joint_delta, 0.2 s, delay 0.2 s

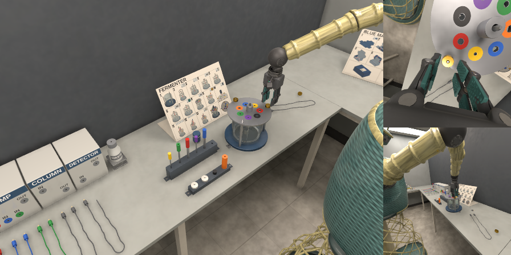R joints 121 43 49 114 -76 -65 141, 677 -200 224, 0 0 -100, 99 16 0, 36. Torso joints 724. Base. Camera -34 775 1112, 60 -42 -68, -59 -80 -3

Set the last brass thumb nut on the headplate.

R491565493461489473280509 B500500500
